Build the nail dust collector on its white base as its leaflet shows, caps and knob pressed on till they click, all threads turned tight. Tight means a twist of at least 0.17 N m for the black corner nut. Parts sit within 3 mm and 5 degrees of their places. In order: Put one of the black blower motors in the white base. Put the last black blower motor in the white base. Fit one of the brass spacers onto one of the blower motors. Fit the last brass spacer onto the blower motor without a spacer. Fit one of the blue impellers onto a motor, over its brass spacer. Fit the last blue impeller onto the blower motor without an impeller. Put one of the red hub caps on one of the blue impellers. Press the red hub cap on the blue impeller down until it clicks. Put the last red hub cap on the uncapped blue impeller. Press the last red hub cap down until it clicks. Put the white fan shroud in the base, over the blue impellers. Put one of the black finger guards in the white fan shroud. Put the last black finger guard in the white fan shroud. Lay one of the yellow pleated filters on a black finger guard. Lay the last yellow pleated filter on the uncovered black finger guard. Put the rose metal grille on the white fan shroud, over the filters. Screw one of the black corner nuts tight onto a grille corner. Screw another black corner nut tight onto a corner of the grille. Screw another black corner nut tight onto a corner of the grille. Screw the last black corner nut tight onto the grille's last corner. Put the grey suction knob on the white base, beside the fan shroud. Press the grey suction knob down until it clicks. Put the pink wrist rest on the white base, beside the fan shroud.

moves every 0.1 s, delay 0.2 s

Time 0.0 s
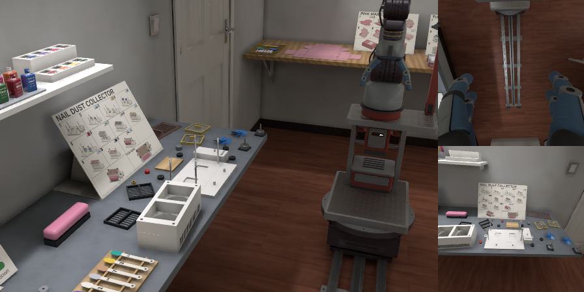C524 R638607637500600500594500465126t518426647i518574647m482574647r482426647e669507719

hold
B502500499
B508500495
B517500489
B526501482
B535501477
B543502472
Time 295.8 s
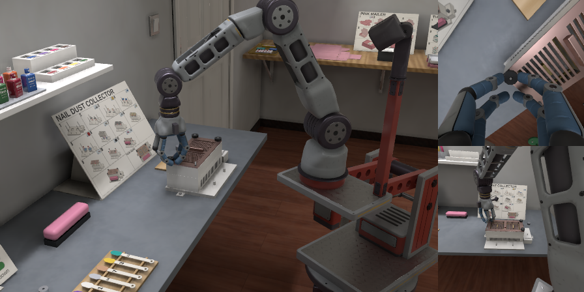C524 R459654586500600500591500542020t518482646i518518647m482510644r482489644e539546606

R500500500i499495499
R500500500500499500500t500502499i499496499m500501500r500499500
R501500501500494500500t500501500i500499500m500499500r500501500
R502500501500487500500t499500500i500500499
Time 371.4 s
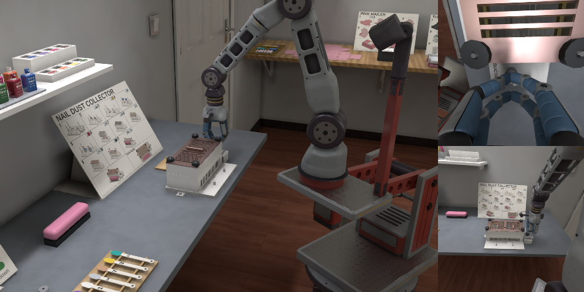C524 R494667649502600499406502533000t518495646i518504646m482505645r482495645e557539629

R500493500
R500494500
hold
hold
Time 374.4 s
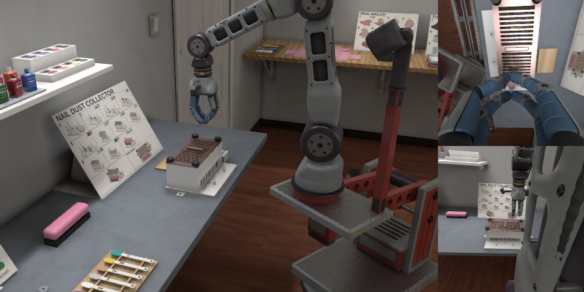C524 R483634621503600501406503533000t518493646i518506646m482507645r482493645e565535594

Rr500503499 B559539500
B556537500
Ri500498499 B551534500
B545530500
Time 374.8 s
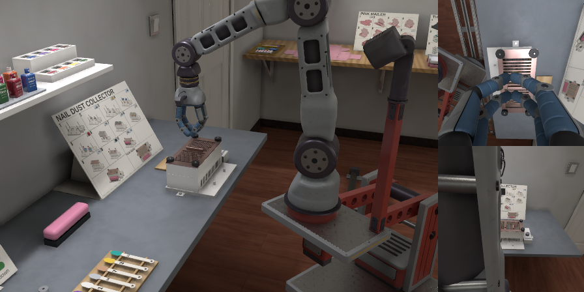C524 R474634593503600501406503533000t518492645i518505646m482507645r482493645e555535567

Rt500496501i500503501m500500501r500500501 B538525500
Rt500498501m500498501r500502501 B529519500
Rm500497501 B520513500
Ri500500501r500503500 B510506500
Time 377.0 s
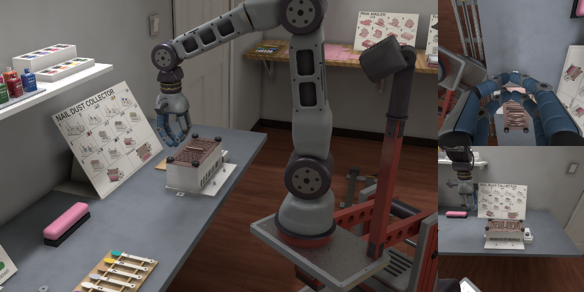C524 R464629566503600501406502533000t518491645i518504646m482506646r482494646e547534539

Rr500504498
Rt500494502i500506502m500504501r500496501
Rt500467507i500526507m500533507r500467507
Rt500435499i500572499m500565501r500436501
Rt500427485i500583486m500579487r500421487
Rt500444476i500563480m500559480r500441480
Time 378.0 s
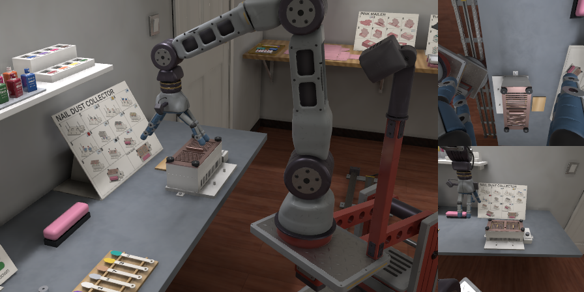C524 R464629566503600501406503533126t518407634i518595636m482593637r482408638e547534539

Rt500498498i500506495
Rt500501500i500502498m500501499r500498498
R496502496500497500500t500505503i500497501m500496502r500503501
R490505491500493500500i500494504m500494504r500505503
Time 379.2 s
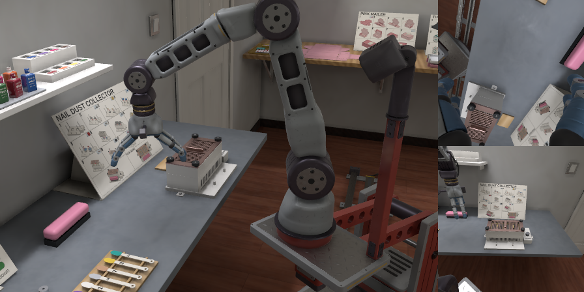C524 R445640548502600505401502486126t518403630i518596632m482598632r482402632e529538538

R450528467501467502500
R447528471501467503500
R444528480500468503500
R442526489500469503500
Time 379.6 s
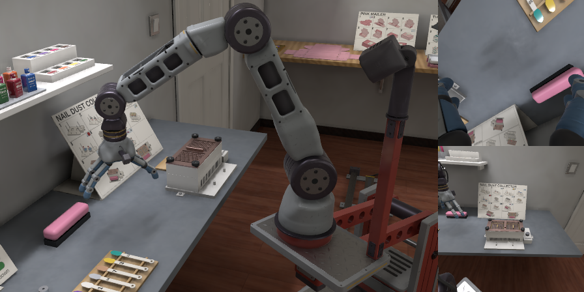C524 R426651533498600507418502443126t518403631i518597632m482598632r482402632e511545533

R443524500500472502500
R448521505500475502500
R459517507500481502500
R471513506499487502500
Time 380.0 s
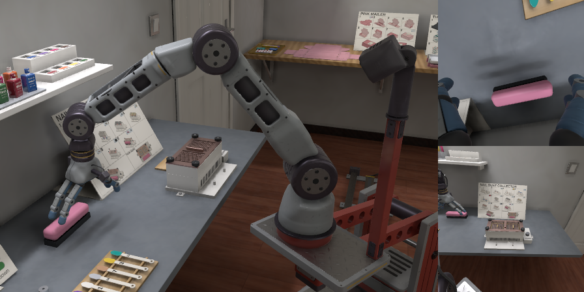C524 R403662527493600505449501414126t518403631i518597632m482598632r482402632e492557530

R484507504499493501500
R493503503
hold
hold
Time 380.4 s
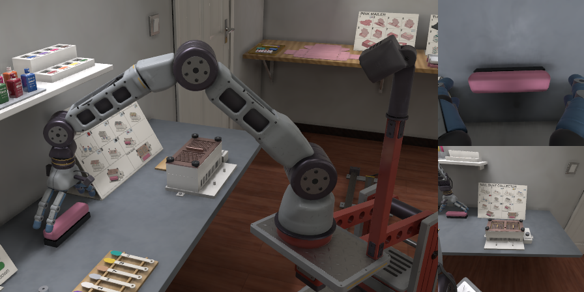C524 R390668529491600503468500405126t518403631i518597632m482598632r482402632e482566531

hold
R500504502
R500508503501501501500
R500512503
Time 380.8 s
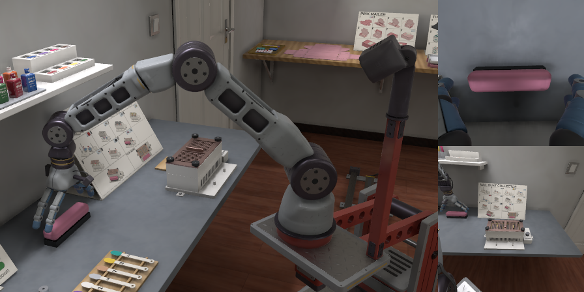C524 R390668529490599503468500405126t518403631i518597632m482598632r482402632e482566532

R499513501
R499513501
R500511501
hold
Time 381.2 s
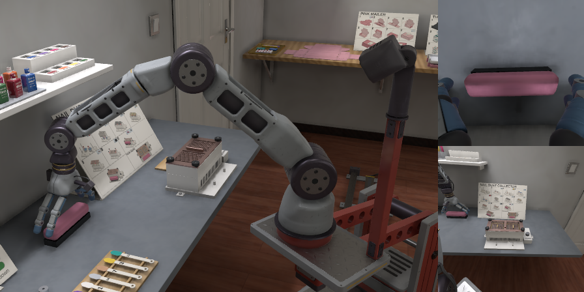C524 R390672530490599504467500406126t518403631i518597632m482598632r482402632e481568532

hold
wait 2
Rt500502502i500498501m500499500r500501500
Rt500506505i500494504m500495503r500505503
Rt500509507i500491506m500492505r500508505
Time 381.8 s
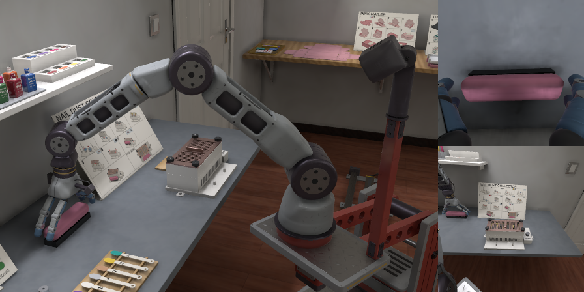C524 R390674530490599504467500406126t518403631i518597632m482598632r482402632e480569532

Rt500510508i500489507m500490507r500510507
Rt501500500i500501499m500496503r500504503
Rt500509504i500487507m500488506r500511506
Rt500521508i500470512m500471511r500528511
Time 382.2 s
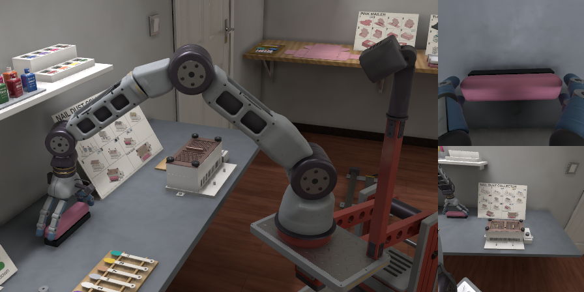C524 R390674530490599504467500406126t518409637i518592636m482591636r482409636e480569532

Rt500529511i500456514m500458513r500542513
Ri500457513r500541512
Rt500527510
Rm500459513
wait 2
R502494500
R506485501
R519476503
R534472506
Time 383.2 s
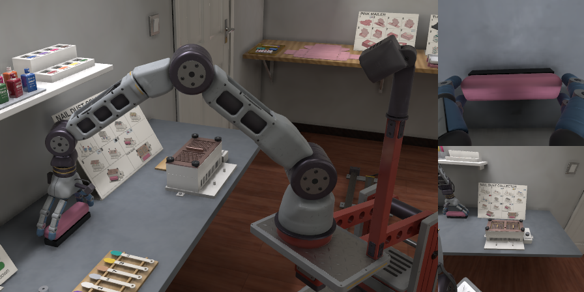C524 R390674530490599504467500406126t518412637i518589636m482589637r482412637e480568532

R549473508
R557476511
R561478515
R561478520
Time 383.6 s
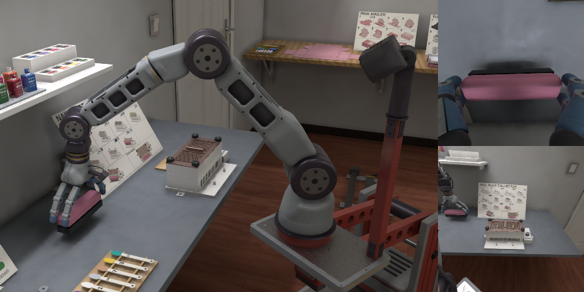C524 R402664532489599504467500406126t518412637i518589636m482589637r482412637e492557533

R559479525
R557479530
R554479535
R551478538
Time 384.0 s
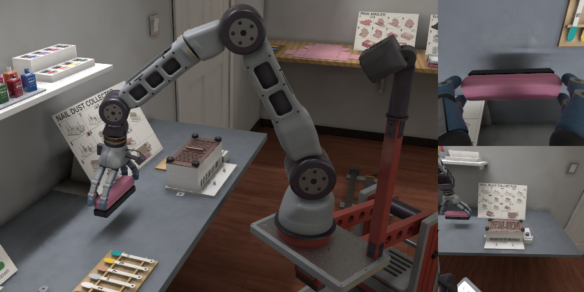C524 R426655540489599504467500406126t518412637i518589636m482589637r482412637e513544536

R549479540
R548479541
R548479543
R547478544
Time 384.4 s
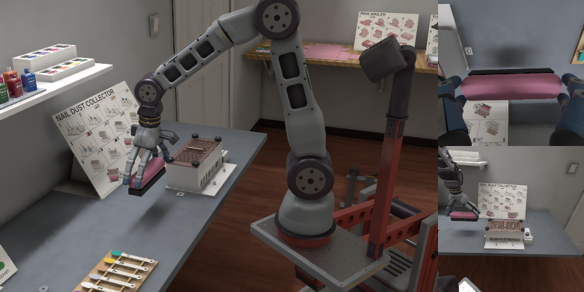C524 R447647554489599504467500406126t518412637i518589636m482589637r482412637e534537540

R545478545
R544478546
R545479546
R545479546
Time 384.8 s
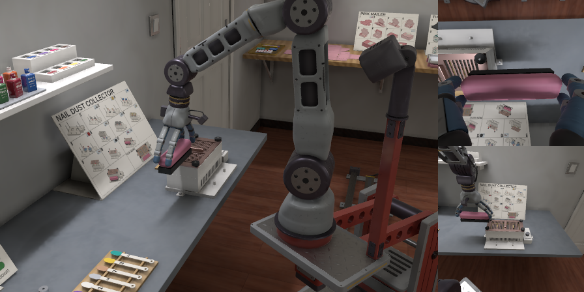C524 R466639571489599503467500406126t518412637i518589636m482589637r482412637e551534539

R545481547
R544487547
R540507542
R532530534
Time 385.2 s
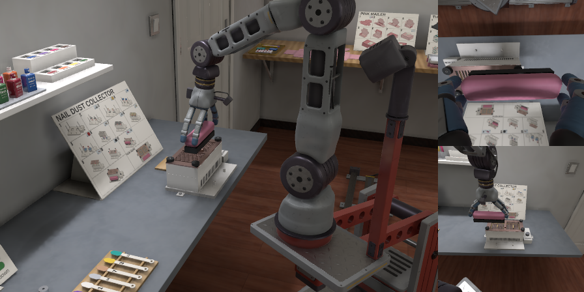C524 R484631589489599503467500406126t518412637i518589636m482589637r482412637e561534534

R519551521
R509560509
R502561502
R500554501
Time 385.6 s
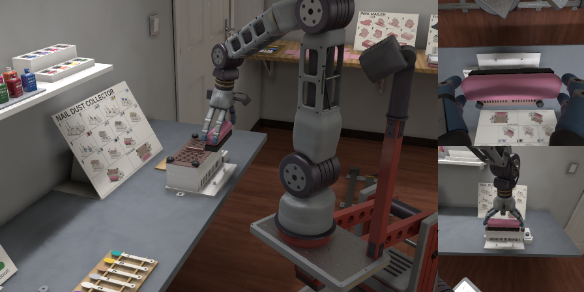C524 R497640603489599503467500406126t518412637i518589636m482589637r482412637e558534537

R500541500
R500528500
R500514500
hold
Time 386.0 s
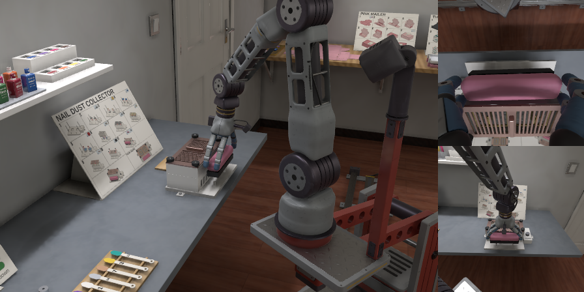C524 R498662603490599504467500406126t518412637i518589636m482589637r482412637e548535548

hold
hold
R499501500500501500500
R497502501
R496504502500501499500
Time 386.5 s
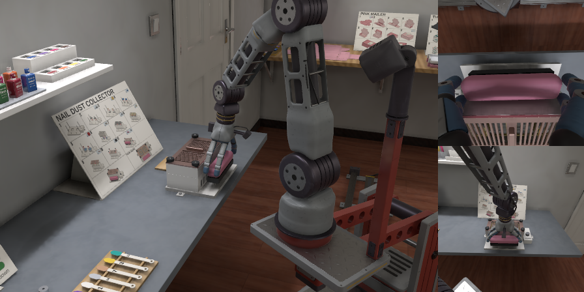C524 R498665603490599504467501406126t518412637i518589636m482589637r482412637e546535550

R497503502500501499500
R499503500
R500502500t499526510i501457513r501539512
R500503500
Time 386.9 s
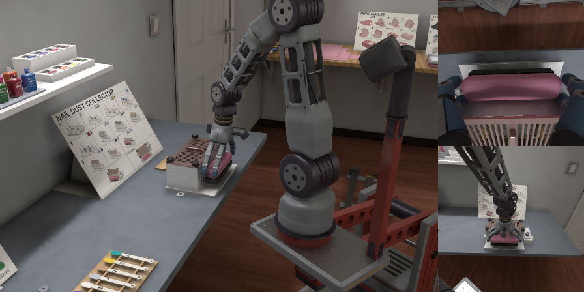C524 R497667604491599504465501406126t518412637i518589636m482589637r482412637e545536552

R500503500
R501504500
R500504500
R500505500
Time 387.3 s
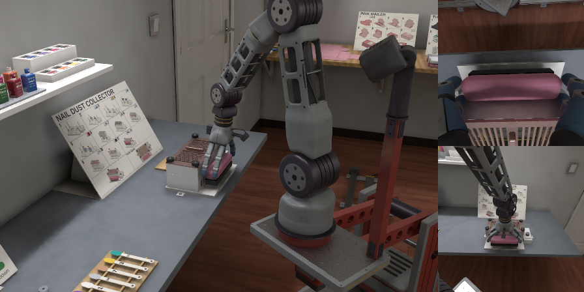C524 R497668604491599504465501406126t518412637i518589636m482589637r482412637e544536553

R500506500
R500506500
R500505500
R500505500
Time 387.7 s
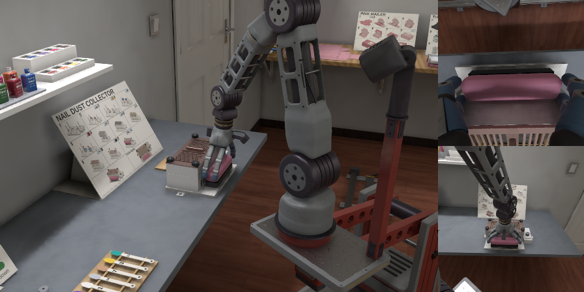C524 R497670604491599504466501406126t518412637i518589636m482589637r482412637e543536554

hold
hold
R500500500
hold
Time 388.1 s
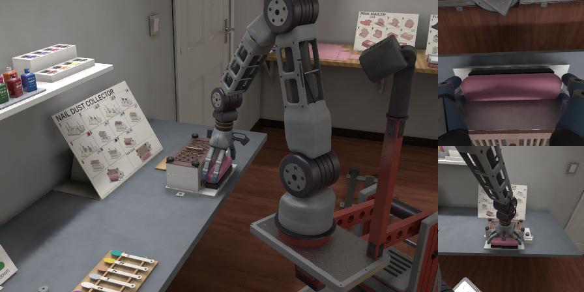C524 R497671604491599504466501406126t518412637i518589636m482589637r482412637e542537555

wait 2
Rt500525509i501459513m501461512r501537512
Rt500511505i500481508m500482508r500517507
Rt500499500i500500501m500500501r500500501
Ri500501500m500501500r500499500
Rt500500499m500500499
Ri500499500m500500499r500501500
Rt500499499i500500499m500501499r500500499
Rt500495496i500505497m500505497r500495497
Rt500494495i500506497m500506497r500494496
Rt500496497m500504498
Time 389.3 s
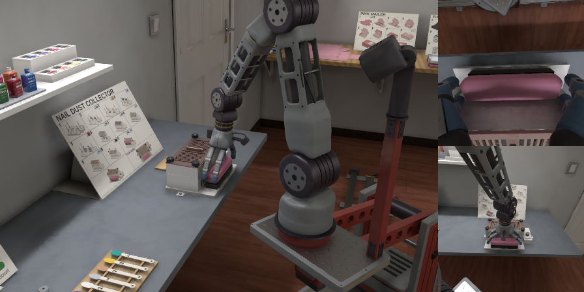C524 R497671604491599504465501406126t518409635i518592634m482592635r482409635e542537555

Ri500501500r500498499
Ri500499501
Ri500498501
Rm500499500
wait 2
R500492500t500497498i500504498m500504498r500497498
R500482500t500495496i500506496m500507495r500494496
R500466500m500506496
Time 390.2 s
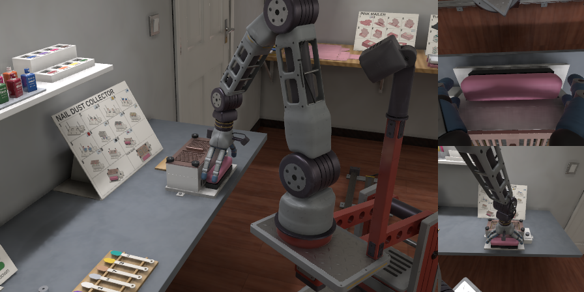C524 R497671604491599504465501406126t518404631i518596633m482595633r482403632e542537555

R500454500
R499445500
R497443501
R495444502
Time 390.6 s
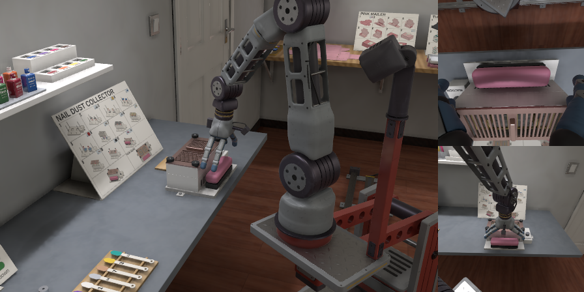C524 R497659604491599504465501406126t518399627i518602629m482601629r482397628e549535547

R494448503
R494459502
R496471502
R498486501
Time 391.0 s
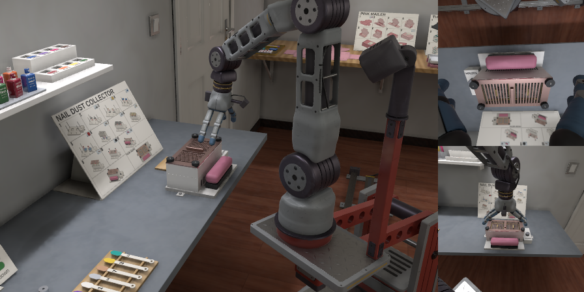C524 R495637604491599505465501406126t518399627i518602629m482602629r482397628e557534537

R499495501
hold
hold
hold
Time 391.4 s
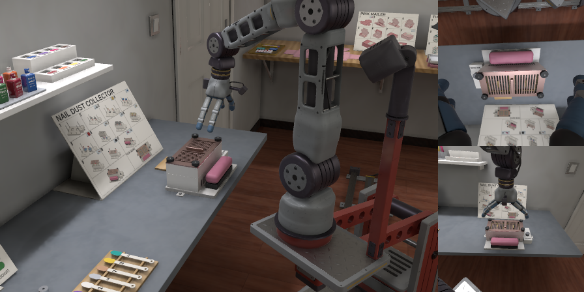C524 R494629604491599504465501406126t518399627i518602629m482602629r482397628e559534536

hold
hold
hold
hold
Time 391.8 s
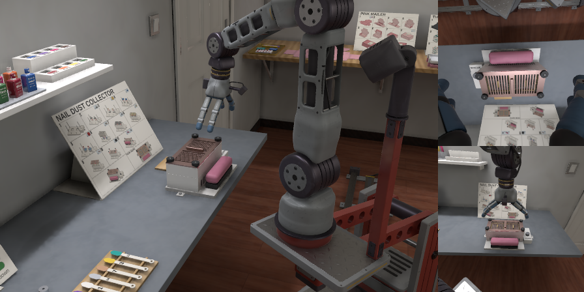C524 R494629605491599504465501406126t518399627i518602629m482602629r482397628e559534536

hold
hold
hold
hold
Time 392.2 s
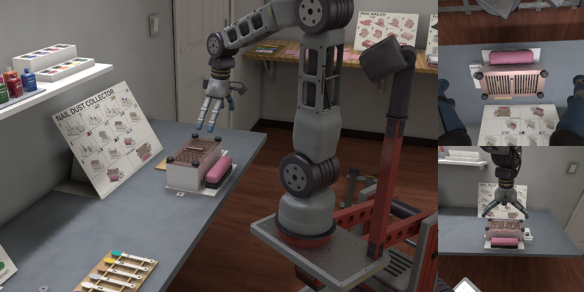C524 R494629605491599504465501406126t518399627i518602629m482602629r482397628e559534536

done
